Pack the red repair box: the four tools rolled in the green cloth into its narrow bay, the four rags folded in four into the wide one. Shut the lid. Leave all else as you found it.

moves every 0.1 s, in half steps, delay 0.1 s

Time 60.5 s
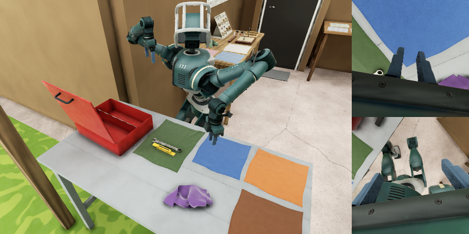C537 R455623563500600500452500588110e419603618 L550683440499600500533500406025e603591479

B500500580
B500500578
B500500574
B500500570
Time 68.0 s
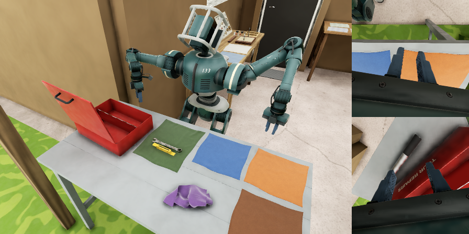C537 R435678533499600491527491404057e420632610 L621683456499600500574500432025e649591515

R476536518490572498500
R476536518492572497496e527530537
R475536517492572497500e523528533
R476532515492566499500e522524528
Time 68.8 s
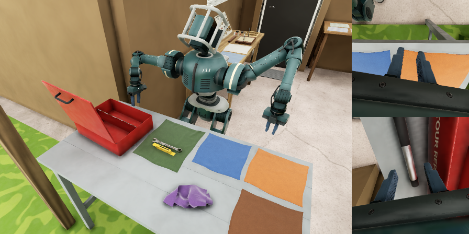C537 R428689538492598484457482412050e427640621 L621683456499600500574500432025e649591515

R500522497500500500497
R499546496
R499556496502502499497
R500554494500502500497
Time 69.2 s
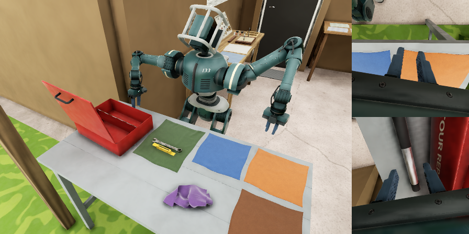C537 R428697537492599485456483412046e426639620 L621683456499600500574500432025e649591515

R500546494
R499536496
R499526496
R499518496
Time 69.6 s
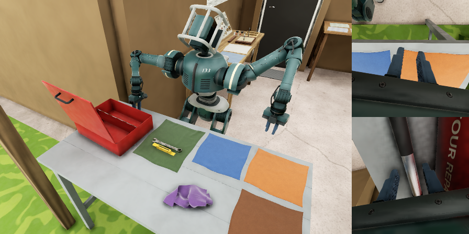C537 R428705536492598484456482412044e424638618 L621683456499600500574500432025e649591515

hold
R500502500
hold
R500500500500500500495
hold
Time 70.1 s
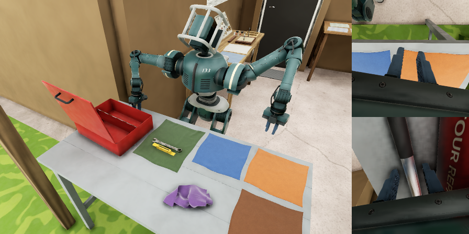C537 R428706536492598484456482412044e424638618 L621683456499600500574500432025e649591515

R500500500500500500495
hold
R500500500500500500495
hold
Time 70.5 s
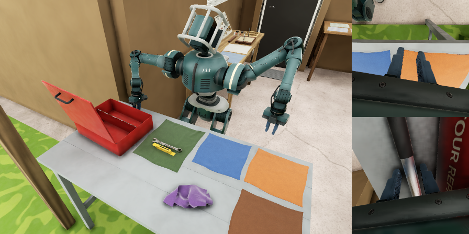C537 R428706536492598484456482412031e424638618 L621683456499600500574500432025e649591515

R500500500500500500495
hold
R500500500500500500495
hold
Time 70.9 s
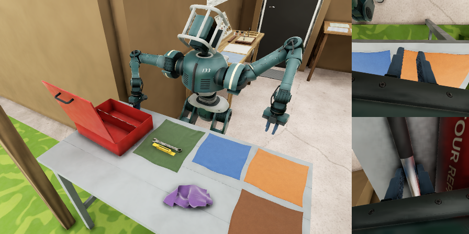C537 R428706536492598484456482412024e424638618 L621683456499600500574500432025e649591515

R500500500500500500495
hold
R500500500500500500495
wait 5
R502476493513504494500
R508454482525508486500
R534454463524508487500
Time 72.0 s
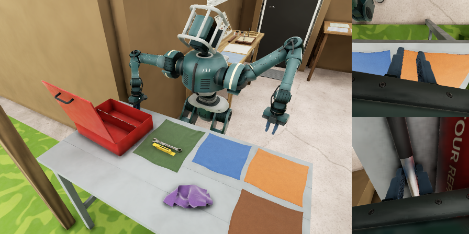C537 R428703535495599490454489412023e420634611 L621683456499600500574500432025e649591515

R563468451515506493500
R579484445507504496500
R583494443
R586498444499502498500
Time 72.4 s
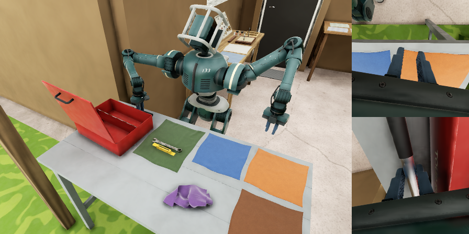C537 R442697524500600501450501413023e412626588 L621683456500600500574500432025e649591515

R585498442
R585498442
R580498446500502500500
R559498462e516480412
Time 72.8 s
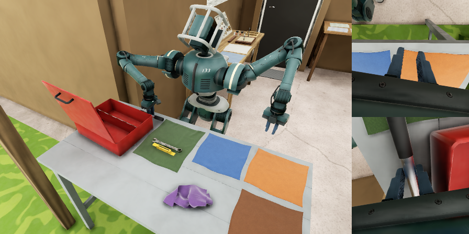C537 R459697512500600500449500414023e412622563 L621683456500600500574500432025e649591515

R541498475499500498500e520458440
R532498482499498496500e544398444
R524498485500500500500e571356438
R515496484e588364440
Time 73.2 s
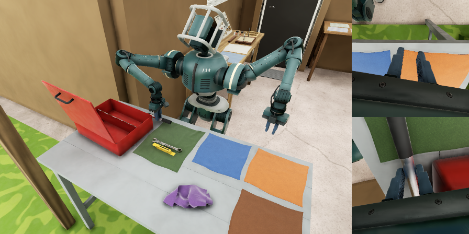C537 R469697507501600500449501414023e421603549 L620683456500600500574500432025e649591515

R514498485498502501500e580404452
R520498483e562444459
R542498469500502500500e579452442
R567498452e603456424
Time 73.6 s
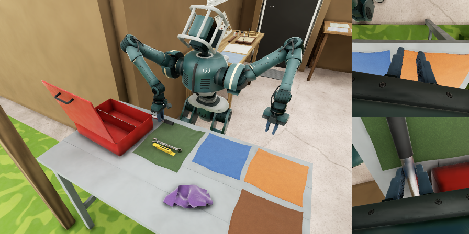C537 R473697503500600500448500415023e438587538 L620683456500600500574500432025e649591515

R574498436500502500500e587482427
R562496425
R533496413
R505496405
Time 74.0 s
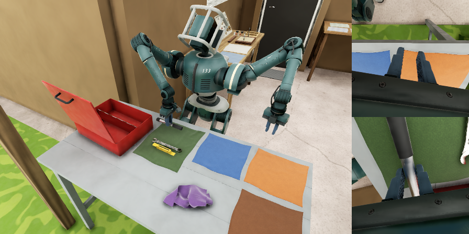C537 R487696488500600500447500415023e451587524 L621683456500600500574500432025e649591515

R488496401
R480496401
R477498401
R479500402
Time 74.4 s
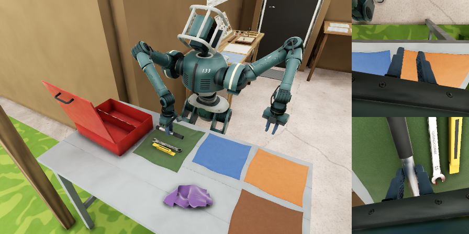C537 R484696468500600501447501415023e451597517 L621683456499600500574500432025e649591515

R485510428
R493524464
R497530487
R497530497
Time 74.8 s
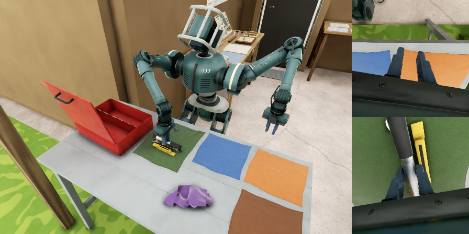C537 R481699455500600500447500415023e453605511 L621683456499600500574500432025e649591515

R500522500
R500508500
hold
hold
